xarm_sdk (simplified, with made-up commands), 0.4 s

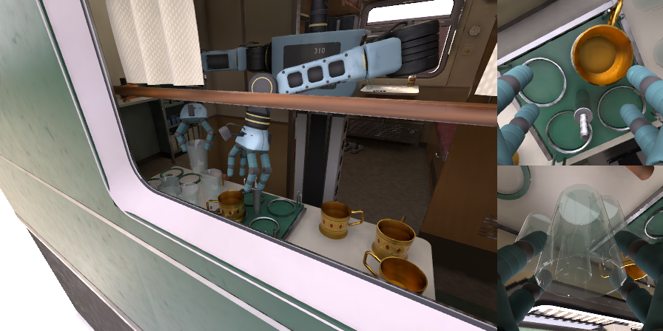R 483 -226 894, 32 23 -92, -58 82 0, 50, tips 19 -32 131, 19 34 131, -19 34 131, -19 -33 131. L 544 -1 868, 25 -13 -96, -45 -89 0, 74, tips 19 45 131, 19 -45 131, -19 -45 131, -19 45 131. Base. Camera 961 294 1154, -74 -50 -44, -54 84 -5
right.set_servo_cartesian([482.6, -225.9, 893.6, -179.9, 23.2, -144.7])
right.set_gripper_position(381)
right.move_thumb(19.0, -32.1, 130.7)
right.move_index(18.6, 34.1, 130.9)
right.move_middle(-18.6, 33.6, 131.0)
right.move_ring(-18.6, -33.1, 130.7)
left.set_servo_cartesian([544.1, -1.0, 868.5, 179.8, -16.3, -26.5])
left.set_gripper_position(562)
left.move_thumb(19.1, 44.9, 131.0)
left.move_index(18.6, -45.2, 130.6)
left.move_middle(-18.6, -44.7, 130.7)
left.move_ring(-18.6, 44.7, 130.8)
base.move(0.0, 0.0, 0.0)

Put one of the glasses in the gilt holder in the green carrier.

right.set_servo_cartesian([524.2, -128.1, 948.8, -179.9, 23.1, -144.6])
right.set_gripper_position(270)
right.move_thumb(18.6, -16.4, 127.6)
right.move_index(18.6, 9.1, 124.4)
right.move_middle(-18.6, 8.3, 124.4)
right.move_ring(-18.6, -9.1, 124.9)
left.set_servo_cartesian([518.2, 70.1, 904.3, 179.8, -15.2, 22.7])
left.set_gripper_position(557)
left.move_thumb(19.1, 44.8, 131.3)
left.move_index(18.6, -44.9, 130.6)
left.move_middle(-18.6, -45.0, 130.7)
left.move_ring(-18.6, 44.8, 130.9)
base.move(-0.1, 0.0, 0.0)
